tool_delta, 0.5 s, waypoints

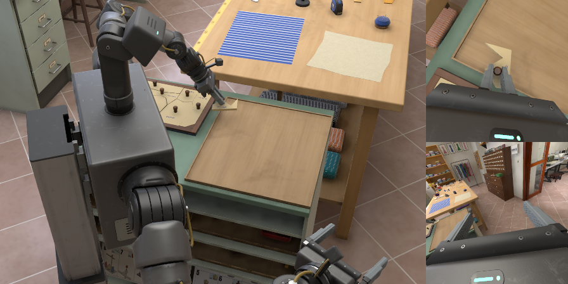R 275 839 672, 70 14 70, 71 -1 -71, 110. L 29 1201 1662, 58 82 -3, -5 0 -100, 16. Base. Camera 2087, 0 65 76, 100 0 0

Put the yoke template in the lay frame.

R500500500 L439412456549500431484 B500500500
